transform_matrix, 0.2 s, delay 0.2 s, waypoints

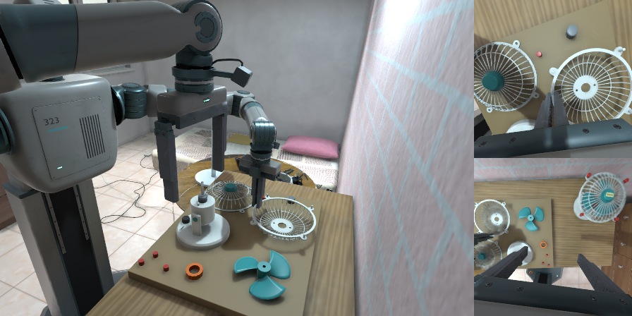R 597 -36 362, 0 0 -100, 0 -100 0, 128. L 552 333 83, -1 0 -100, 100 1 -1, 6. Base. Camera 889 -386 611, -46 79 -41, 85 52 3
right matrix: 1.000 -0.001 -0.002 0.597 -0.001 -1.000 -0.001 -0.036 -0.002 0.001 -1.000 0.362; gripper: 0.128
left matrix: -0.011 1.000 -0.006 0.552 1.000 0.011 -0.002 0.333 -0.002 -0.006 -1.000 0.083; gripper: 0.006
base: 0.000 0.000 0.000

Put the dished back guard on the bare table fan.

right matrix: 1.000 -0.001 -0.001 0.597 -0.001 -1.000 0.000 -0.036 -0.001 0.000 -1.000 0.362
left matrix: -0.010 1.000 -0.004 0.551 1.000 0.010 0.000 0.332 0.000 -0.004 -1.000 0.124; gripper: 0.000
base: -0.001 0.000 0.000
